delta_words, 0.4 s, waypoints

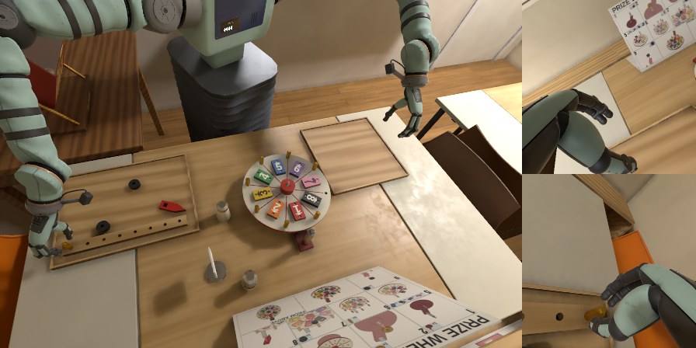R -458 646 196, 0 100 0, -37 0 -93, 26, tips 13 20 104, 17 58 105, 3 59 105. L 435 513 529, -27 96 -12, -40 1 92, 57, tips 13 -4 104, 18 -74 105, 4 -74 105. Base. Camera 706, 5 83 55, 100 -7 0

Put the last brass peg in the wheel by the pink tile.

R right 1 down 9 tipaway 0t500500500 L right 0 open 1t500500500i500500500m500500500
